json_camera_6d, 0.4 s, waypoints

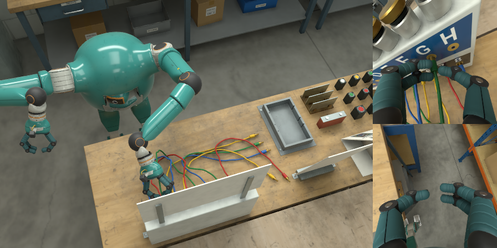R -575 110 1423, -13 89 43, -98 -5 -19, 18, tips 0 -18 129, 12 17 131, -12 17 130. L -89 279 1365, 37 92 16, -87 28 40, 8, tips 0 14 129, 12 -12 130, -12 -9 125. Base. Camera 2390, 0 -50 -87
{"right": {"position": [-0.575, 0.110, 1.423], "rotation": [0.142, 0.444, -0.884, -0.981, -0.055, -0.185], "gripper": 0.018, "thumb": [0.000, -0.018, 0.129], "index": [0.012, 0.017, 0.131], "middle": [-0.012, 0.017, 0.130]}, "left": {"position": [-0.089, 0.279, 1.365], "rotation": [-0.321, 0.283, -0.904, -0.874, 0.280, 0.398], "gripper": 0.008, "thumb": [0.000, 0.014, 0.129], "index": [0.012, -0.012, 0.130], "middle": [-0.012, -0.009, 0.125]}, "base": [0.000, 0.000, 0.000]}

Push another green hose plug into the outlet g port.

{"right": {"position": [-0.575, 0.110, 1.423], "rotation": [0.142, 0.445, -0.884, -0.981, -0.055, -0.185], "gripper": 0.019, "thumb": [0.000, -0.018, 0.130], "index": [0.012, 0.017, 0.130], "middle": [-0.012, 0.017, 0.130]}, "left": {"position": [-0.091, 0.272, 1.366], "rotation": [-0.320, 0.283, -0.904, -0.874, 0.281, 0.397], "gripper": 0.021, "thumb": [0.000, 0.018, 0.130], "index": [0.012, -0.016, 0.130], "middle": [-0.012, -0.023, 0.134]}, "base": [0.000, 0.000, 0.000]}
